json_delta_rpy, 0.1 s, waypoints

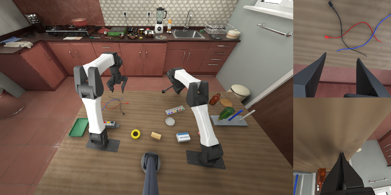R 550 -187 13, 23 -59 -78, 93 36 0, 2. L 398 296 121, -1 0 -100, 0 100 0, 75. Camera -83 11 643, 65 9 -75, 14 -99 0

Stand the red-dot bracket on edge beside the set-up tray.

{"right": {"position": {"x": -3.0, "y": -0.7, "z": 3.4}, "grip": 0.00}}
